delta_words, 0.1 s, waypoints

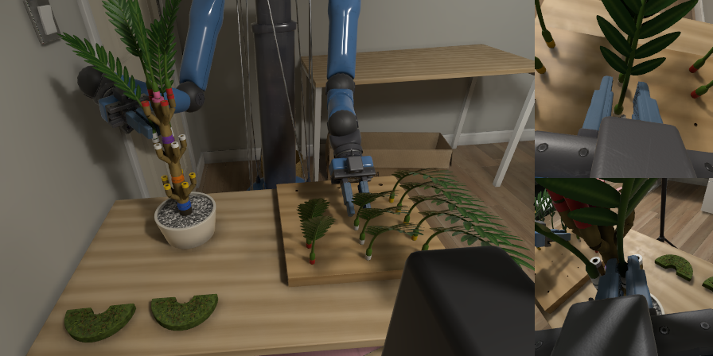R -263 275 634, 72 31 -62, -65 -1 -76, 10. L 182 472 574, 5 58 -82, -100 1 -5, 26. Base. Camera 1264, -3 55 84, 100 6 0

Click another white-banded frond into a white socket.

R tipaway 1 tipleft 1 close 10 L near 1 tipaway 0 B500500500
